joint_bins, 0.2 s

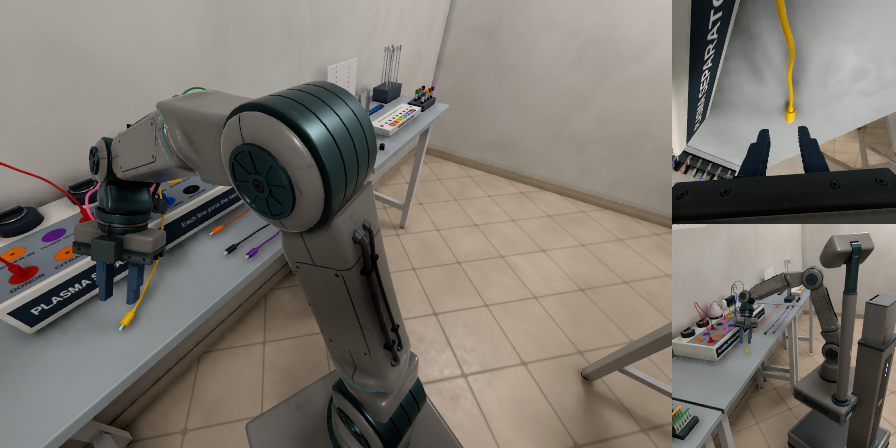R joints -16 13 16 101 31 73 46, 387 319 60, -32 44 -84, -48 -84 -26, 31. Torso joints 286. Base. Camera -5 110 452, 64 -35 -69, -49 -87 0

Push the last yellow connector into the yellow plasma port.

130 130 126 131 138 131 141 73 128 128 128 128
